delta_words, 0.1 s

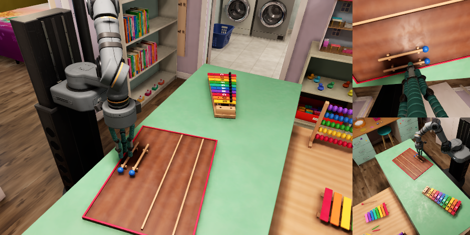R -167 611 645, 0 100 -1, 24 -1 -97, 21. Base. Camera 665, 1 58 81, 100 -2 0

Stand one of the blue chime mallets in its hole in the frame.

R right 1 down 11 near 1 open 11 B500500500
